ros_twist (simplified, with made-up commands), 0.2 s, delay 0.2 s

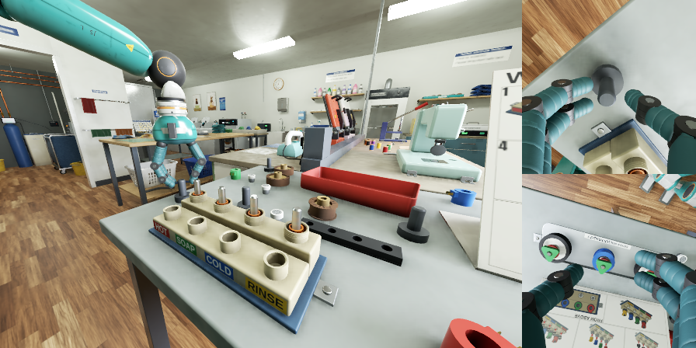R 361 -291 242, 1 0 -100, -52 86 0, 49, tips 0 -34 146, 12 33 147, -12 33 147. L 309 496 55, 1 0 -100, 90 -45 1, 30, tips 0 24 146, 12 -23 147, -12 -23 146. Base. Camera 172 68 186, 66 70 -28, 73 -68 0

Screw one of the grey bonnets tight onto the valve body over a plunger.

right_twist: {linear: {x: 0.000, y: 0.000, z: 0.000}, angular: {x: 0.00, y: 0.00, z: 0.00}}
right_gripper: {position: 0.050}
right_thumb: {thumb_x: 0.000, thumb_y: 0.000, thumb_z: 0.000}
right_index: {index_x: 0.000, index_y: 0.000, index_z: 0.000}
right_middle: {middle_x: 0.000, middle_y: 0.000, middle_z: 0.000}
left_twist: {linear: {x: 0.000, y: 0.001, z: -0.002}, angular: {x: 0.00, y: 0.00, z: 0.00}}
left_gripper: {position: 0.019}
left_thumb: {thumb_x: 0.000, thumb_y: -0.023, thumb_z: -0.004}
left_index: {index_x: 0.000, index_y: 0.016, index_z: -0.001}
left_middle: {middle_x: 0.000, middle_y: 0.016, middle_z: -0.001}
cmd_vel: {linear: {x: 0.000, y: 0.000}, angular: {z: 0.00}}
